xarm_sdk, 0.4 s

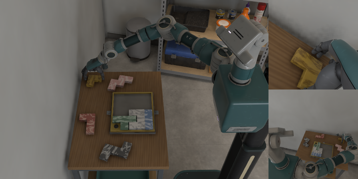R 662 -443 28, 0 0 -100, 100 -8 0, 85, tips 15 -3 124, 23 98 126, 6 97 125, -10 40 66, -21 39 59. Base. Camera 438 767 1241, 0 -68 -74, -100 1 -1
arm.set_servo_cartesian([661.7, -443.4, 27.9, -179.9, -0.2, 85.6])
arm.set_gripper_position(755)
arm.move_thumb(15.1, -2.6, 124.2)
arm.move_index(23.5, 98.0, 125.5)
arm.move_middle(6.0, 97.4, 125.4)
arm.move_ring(-10.3, 40.2, 66.0)
arm.move_little(-21.4, 39.2, 59.5)
base.move(0.0, 0.0, 0.0)

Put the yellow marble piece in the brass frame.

arm.set_servo_cartesian([661.9, -443.7, 18.5, -180.1, 0.2, 85.6])
arm.set_gripper_position(658)
arm.move_thumb(15.1, 1.6, 124.3)
arm.move_index(23.4, 89.8, 125.6)
arm.move_middle(6.9, 93.1, 125.4)
arm.move_ring(-10.2, 40.9, 66.0)
arm.move_little(-20.7, 39.2, 59.6)
